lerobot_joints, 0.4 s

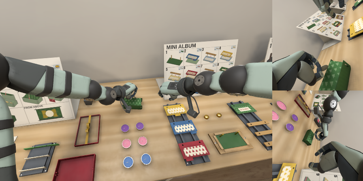R joints 163 27 19 127 6 -6 -70, 467 -133 136, 32 -13 -94, 45 89 3, 15, tips 12 21 105, 13 59 106, 5 37 62, -8 34 55. L joints 135 15 33 115 4 25 -35, 540 13 67, 29 -20 -94, -78 52 -35, 0, tips 14 -33 90, 17 -42 92, 6 -37 58, -8 -35 51. Torso joints 590. Base. Head 0 46. Camera 134 -1 525, 69 0 -72, 0 -100 0
{"right_j1.pos": 163.3, "right_j2.pos": 26.9, "right_j3.pos": 19.2, "right_j4.pos": 126.9, "right_j5.pos": 6.2, "right_j6.pos": -6.4, "right_j7.pos": -70.0, "right_grip.pos": 18, "right_thumb_x.pos": 12.3, "right_thumb_y.pos": 20.6, "right_thumb_z.pos": 104.8, "right_index_x.pos": 12.5, "right_index_y.pos": 58.6, "right_index_z.pos": 105.5, "right_middle_x.pos": 5.2, "right_middle_y.pos": 36.9, "right_middle_z.pos": 62.0, "right_ring_x.pos": -8.2, "right_ring_y.pos": 33.9, "right_ring_z.pos": 55.2, "left_j1.pos": 134.6, "left_j2.pos": 15.4, "left_j3.pos": 32.5, "left_j4.pos": 115.3, "left_j5.pos": 3.7, "left_j6.pos": 24.8, "left_j7.pos": -35.3, "left_grip.pos": 0, "left_thumb_x.pos": 14.1, "left_thumb_y.pos": -33.0, "left_thumb_z.pos": 90.2, "left_index_x.pos": 16.7, "left_index_y.pos": -41.9, "left_index_z.pos": 91.5, "left_middle_x.pos": 5.6, "left_middle_y.pos": -36.7, "left_middle_z.pos": 57.5, "left_ring_x.pos": -8.3, "left_ring_y.pos": -34.7, "left_ring_z.pos": 51.1, "t1.pos": 590.3, "forward.pos": 0.0, "left.pos": 0.0, "turn_left.pos": 0.0, "pan.pos": 0.0, "tilt.pos": 45.9}

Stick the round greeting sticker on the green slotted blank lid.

{"right_j1.pos": 163.3, "right_j2.pos": 26.9, "right_j3.pos": 19.2, "right_j4.pos": 126.8, "right_j5.pos": 6.2, "right_j6.pos": -6.5, "right_j7.pos": -70.1, "right_grip.pos": 18, "right_thumb_x.pos": 12.5, "right_thumb_y.pos": 21.1, "right_thumb_z.pos": 104.4, "right_index_x.pos": 12.4, "right_index_y.pos": 57.8, "right_index_z.pos": 105.2, "right_middle_x.pos": 5.2, "right_middle_y.pos": 36.6, "right_middle_z.pos": 61.7, "right_ring_x.pos": -8.2, "right_ring_y.pos": 33.8, "right_ring_z.pos": 54.6, "left_j1.pos": 134.8, "left_j2.pos": 16.7, "left_j3.pos": 31.6, "left_j4.pos": 118.0, "left_j5.pos": 2.8, "left_j6.pos": 26.8, "left_j7.pos": -36.6, "left_grip.pos": 0, "left_thumb_x.pos": 14.3, "left_thumb_y.pos": -35.8, "left_thumb_z.pos": 89.0, "left_index_x.pos": 17.0, "left_index_y.pos": -39.2, "left_index_z.pos": 90.1, "left_middle_x.pos": 5.6, "left_middle_y.pos": -36.6, "left_middle_z.pos": 58.3, "left_ring_x.pos": -8.3, "left_ring_y.pos": -34.7, "left_ring_z.pos": 51.4, "t1.pos": 590.3, "forward.pos": 0.1, "left.pos": 0.0, "turn_left.pos": 0.0, "pan.pos": 0.0, "tilt.pos": 45.9}
